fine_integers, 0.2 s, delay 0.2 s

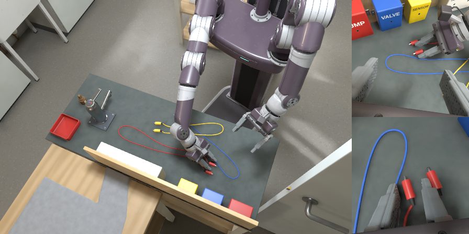R 546 204 18, -7 64 -76, 99 12 0, 35. L 432 278 201, 64 -16 -75, -25 -97 0, 94. Base. Camera 828 396 1163, -28 -36 -89, -66 75 -9
54589,20425,1829,-16915,-19024,-6266,3453,43245,27772,20096,28363,-3582,10773,9400,0,0,0

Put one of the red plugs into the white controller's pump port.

54600,20570,1849,-16898,-19040,-6351,0,43253,27782,20095,28364,-3584,10771,9400,-1,20,4
